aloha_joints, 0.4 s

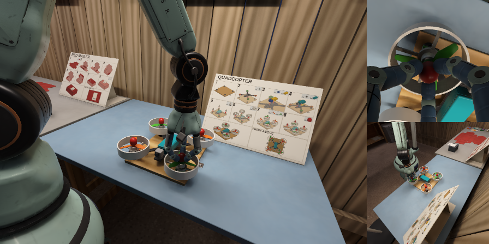R joints 40 8 136 13 28 -129, 231 -208 94, 1 -1 -100, 20 98 -1, 18, tips 0 -15 146, 15 7 146, -15 10 146. Torso joints 218. Base. Camera -148 -355 406, 83 33 -45, 40 -91 7
[0.690, 0.141, 2.371, 0.229, 0.495, -2.255, 0.12, 0.000, -0.015, 0.146, 0.015, 0.007, 0.146, -0.015, 0.010, 0.146, 0.218, 0.000, 0.000, 0.000]

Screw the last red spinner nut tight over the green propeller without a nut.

[0.687, 0.146, 2.378, 0.229, 0.484, -1.402, 0.02, 0.000, -0.001, 0.139, -0.005, -0.002, 0.135, 0.004, -0.001, 0.136, 0.218, 0.000, 0.000, 0.000]
